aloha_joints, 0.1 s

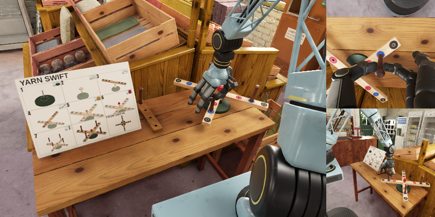R joints 37 29 20 120 -22 31 -93, 592 -205 139, 5 -5 -100, -5 100 -5, 9, tips 0 -18 157, 30 94 176, 0 14 159, -30 95 176. Torso joints 515. Base. Camera -56 326 705, 72 -33 -62, -37 -93 6
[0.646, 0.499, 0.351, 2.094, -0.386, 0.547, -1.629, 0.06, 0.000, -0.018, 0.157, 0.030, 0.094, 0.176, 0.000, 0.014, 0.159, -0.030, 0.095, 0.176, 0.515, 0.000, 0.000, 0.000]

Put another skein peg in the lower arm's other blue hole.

[0.597, 0.492, 0.286, 2.095, -0.313, 0.529, -1.426, 0.00, 0.000, -0.010, 0.154, 0.030, 0.095, 0.176, 0.000, -0.005, 0.146, -0.030, 0.095, 0.176, 0.514, 0.000, 0.000, 0.000]
